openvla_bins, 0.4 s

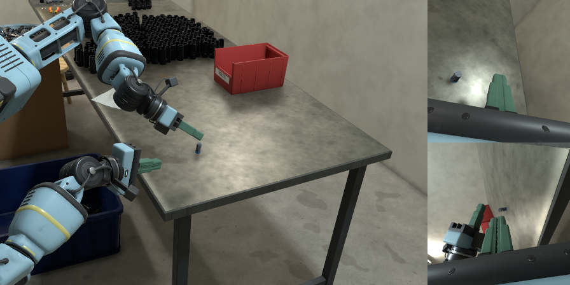R -144 53 1151, 67 -8 74, -22 93 30, 0. L -42 -20 1252, 80 50 33, 27 18 -95, 0. Camera 735, 7 -85 -52

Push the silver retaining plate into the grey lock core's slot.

128 128 127 128 128 128 0 127 129 127 128 128 128 0
